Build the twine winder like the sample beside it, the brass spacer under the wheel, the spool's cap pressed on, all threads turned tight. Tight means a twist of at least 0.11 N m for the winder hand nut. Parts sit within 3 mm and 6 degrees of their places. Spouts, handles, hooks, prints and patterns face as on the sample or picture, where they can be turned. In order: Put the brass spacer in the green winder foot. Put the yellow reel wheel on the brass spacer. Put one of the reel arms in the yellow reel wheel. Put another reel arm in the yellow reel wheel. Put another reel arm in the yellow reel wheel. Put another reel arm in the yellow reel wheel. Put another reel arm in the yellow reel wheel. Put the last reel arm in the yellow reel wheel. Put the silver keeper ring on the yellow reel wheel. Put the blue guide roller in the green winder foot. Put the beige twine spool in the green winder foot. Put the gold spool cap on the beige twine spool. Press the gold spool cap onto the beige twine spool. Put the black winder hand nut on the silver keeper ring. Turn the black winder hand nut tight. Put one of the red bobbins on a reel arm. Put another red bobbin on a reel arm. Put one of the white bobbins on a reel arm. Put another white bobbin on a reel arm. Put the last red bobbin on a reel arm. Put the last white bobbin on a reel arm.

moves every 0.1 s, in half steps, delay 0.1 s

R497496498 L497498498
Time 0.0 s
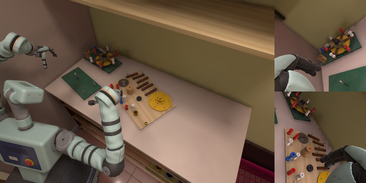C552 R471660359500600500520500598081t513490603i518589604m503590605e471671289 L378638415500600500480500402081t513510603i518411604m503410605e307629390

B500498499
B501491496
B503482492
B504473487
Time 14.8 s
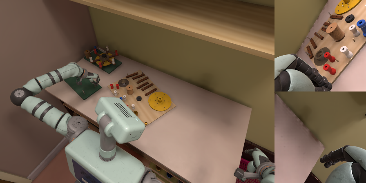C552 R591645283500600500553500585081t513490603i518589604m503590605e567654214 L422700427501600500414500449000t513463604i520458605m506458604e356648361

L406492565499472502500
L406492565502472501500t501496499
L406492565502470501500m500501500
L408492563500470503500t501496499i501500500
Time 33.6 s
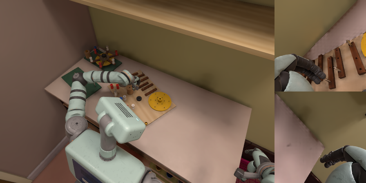C552 R592645283500600500553500585081t513490603i518589604m503590605e566654214 L497701418500600500454500411042t513488604i520434605m506433605e409670408

L607496458500498497500
L606498459
L604502461
L588514466
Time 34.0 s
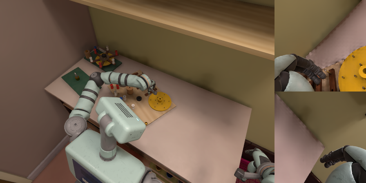C552 R592645283500600500553500585081t513490603i518589604m503590605e566654214 L521701409500600500455500411042t513488604i520434605m506433605e435669407

L566526475500498497500
L537530488
L511528496
L498516499
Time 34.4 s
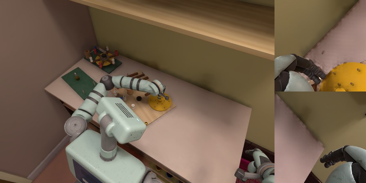C552 R592646283500600500553500585081t513490603i518589604m503590605e566654214 L535707404500600500456500410042t513488604i520434605m506433605e451671402

hold
L497498500500500500500
hold
L497498500
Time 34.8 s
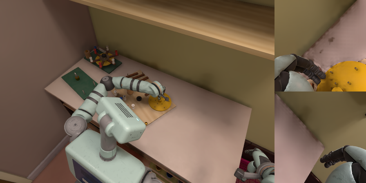C552 R592645283500600500553500585081t513490603i518589604m503590605e566654214 L535709404500600500456500410042t513488604i520434605m506433605e451672402

L496508502
L496518502
L497528500
L497534500
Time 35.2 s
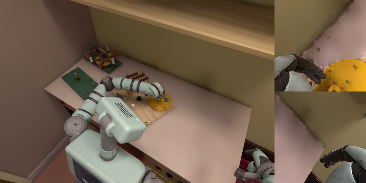C552 R592645283500600500553500585081t513490603i518589604m503590605e566654214 L535711405500600500456500410042t513488604i520434605m506433605e451674402

L496530499
L496518499
L497508498
L498500499
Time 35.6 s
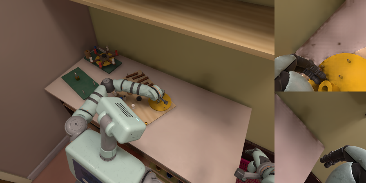C552 R592645283500600500553500585081t513490603i518589604m503590605e566654214 L535718405500600500456500410042t513488604i520434605m506433605e451678402

hold
hold
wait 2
L494496501
L493496500
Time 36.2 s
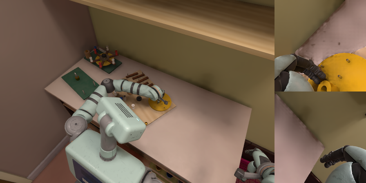C552 R592645283500600500553500585081t513490603i518589604m503590605e566654214 L535718405500600500456500410042t513488604i520434605m506433605e451678402

hold
hold
L498498499t500497500i500502500m500502500
L500498500t500494500i500505500m500505500
L500496500
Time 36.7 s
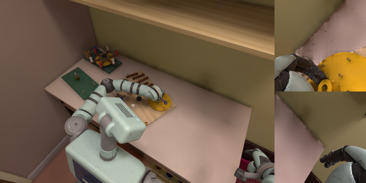C552 R592645283500600500553500585081t513490603i518589604m503590605e566654214 L534718405500600500456500410041t513487604i520434605m506433605e451678403

L498496499t500496500i500505500m500505500
Lt500496500i500505500m500505500
Li500505500m500505500
Lt500497500i500505500m500505500
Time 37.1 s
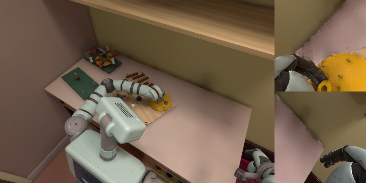C552 R592645283500600500553500585081t513490603i518589604m503590605e566654214 L535718405500600500456500410029t513482604i520441605m506440605e451678402

L498494499t500497500i500505500m500505500
L498480499t500501500i501500500m500503500
L496462499t500494499i500502499m500502499
L486444502t501487497i499505498m500504498
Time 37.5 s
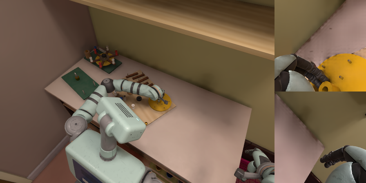C552 R592645283500600500553500585081t513490603i518589604m503590605e566654214 L535717405500600500456500410024t513481605i520444606m506444606e451677402

L471432508500498500500t501483496i499509498m499507497
L446440519499496502500t501487496
L418456529499494502500t499503502i501500501m500501501
L402474534500494500500t499506504i501500502m501500503
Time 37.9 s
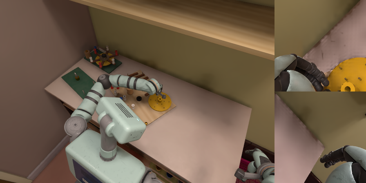C552 R592645283499600500553500585081t513490603i518589604m503590605e566654214 L528704407500600500457500410003t514466601i519452604m505450603e445670404

L398486536500494500500t499505503i500501501m501501502e410498520
L436494522t500499501i500504501m500504501e447504510
Lt500495500i500505500m500505500e489502502
L498498499t500495500i500505500m500505500
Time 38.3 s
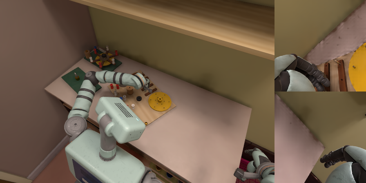C552 R591645283500600500553500585081t513490603i518589604m503590605e566654214 L510701413501600500460500408007t513471604i520452605m506452605e428668408

Lt500495500i500505500m500505500
Lt500495500
L496498499500498500500t500495499i499503499m500503499
Lt501489496i498507498m499506497
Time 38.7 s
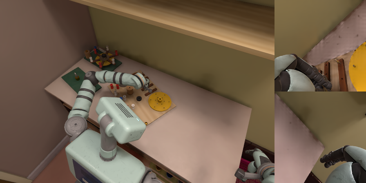C552 R592645283499600500553500585081t513490603i518589604m503590605e566654214 L510701413500600500461500408000t513466605i520457606m506457606e428668408

Lt501488495m499507496
Lt500495498i499503499m500503499
Lt500497499i499502499
Lt500497499
hold
L501498498t500497499m499501499
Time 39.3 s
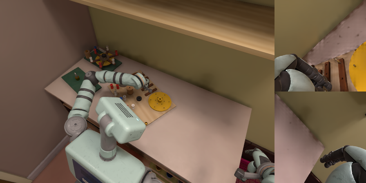C552 R592645283500600500553500585081t513490603i518589604m503590605e566654214 L510701413500600500461500408000t513464604i520458605m506458605e428667408

L513502492t500504500i501495501m500495500
L531508486t500515501i502485502m500484501
L554516478500498500500t500521500i501479500m501481500
L569520472t500519500i500484500m500481500
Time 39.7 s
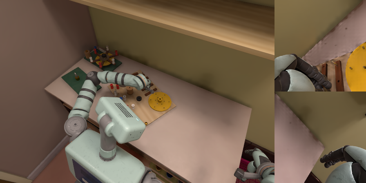C552 R592645283500600500553500585081t513490603i518589604m503590605e566654214 L514702412500600500461500408003t513468605i521453606m506453605e432668408

L574522468501498498500i499488498
L567520470i499494499
L548514479501498498500
L530508487
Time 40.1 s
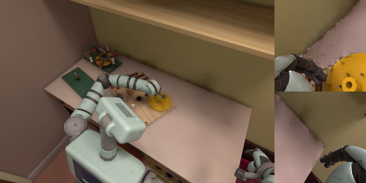C552 R592646283500600500553500585081t513490603i518589604m503590605e566654214 L530708406499600500463500407039t513487605i520435605m506435605e448670403

L512502494
hold
hold
hold
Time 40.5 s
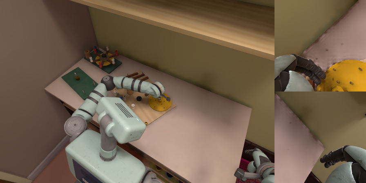C552 R592645283500600500553500585081t513490603i518589604m503590605e566654214 L534709404500600500464500407041t513487605i520434605m506434605e453671401

L498506499
L500518497
L500526497
L498532499
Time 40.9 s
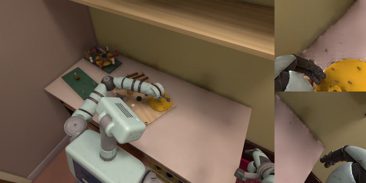C552 R592645283500600500553500585081t513490603i518589604m503590605e566654214 L534711404500600500464500407041t513487605i520434605m506434605e453672401

L498526499
L497516498
L496506499
L497500500
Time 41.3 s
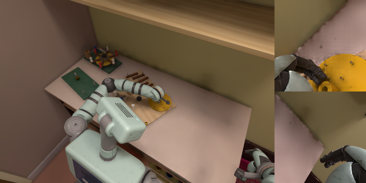C552 R592645283500600500553500585081t513490603i518589604m503590605e566654214 L535718404500600500463500407041t513487605i520434605m506434605e453676401

hold
hold
Lt500496500i500503500m500503500
Lt500494500i500505500m500505500
Lm500505500
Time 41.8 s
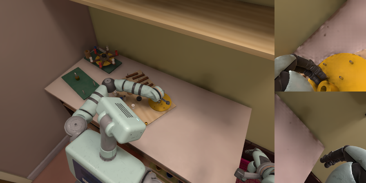C552 R592645283500600500553500585081t513490603i518589604m503590605e566654214 L535718404500600500463500407038t513486605i520436605m506436605e453676401

Lt500495500i500505500m500506500
Lt500496500i500505500m500506500
Lt500496500m500506500
Lt500496500i500505500m500501500
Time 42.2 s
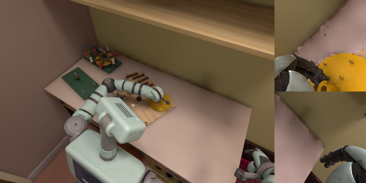C552 R592645283500600500553500585081t513490603i518589604m503590605e566654214 L535718404500600500463500407026t513480605i520442605m506442606e453676401

Lt500501500i500505500
Lt500499500i499500500m500502499
Lt500492498i499502499m499506498
Lt501485496i499504498m499508497
Li500505499
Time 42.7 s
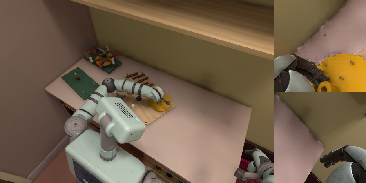C552 R592645283500600500553500585081t513490603i518589604m503590605e566654214 L535718404500600500463500407024t513480605i520444605m506443605e453676401

Lm500507498
Li499505499
Lt501488497
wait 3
Lt501487496i499506498
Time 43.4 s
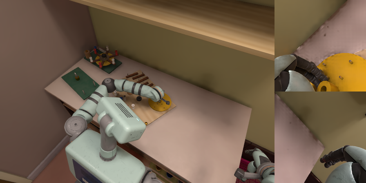C552 R592645283500600500553500585081t513490603i518589604m503590605e566654214 L535718404500600500463500407022t513478604i520444605m505444605e453676401

L497494498t501486496m500508497
L497488498
L497482500
L497478500t501485496i499507498
L496476499
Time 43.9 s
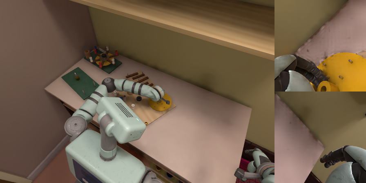C552 R592645283500600500553500585081t513490603i518589604m503590605e566654214 L535717404500600500463500407022t513478604i520444605m505444605e453675401

L497478498t501484496m500509497
L498486499t501483495i499508498
hold
hold
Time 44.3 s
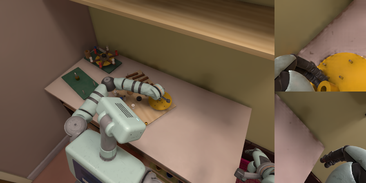C552 R592645283500600500553500585081t513490603i518589604m503590605e566654214 L535713404500600500463500407021t513478604i520444605m506444606e453673401

hold
L496480499
L489460502
L467448508498498499500
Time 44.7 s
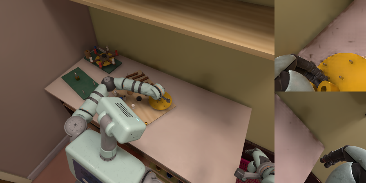C552 R592645283500600500553500585081t513490603i518589604m503590605e566654214 L535712404500600500463500407021t513478604i520444605m506444606e453672401

L441446518498494499500
L416460529500492500500
L395478536500492500500e410494527
L387488540500492500500
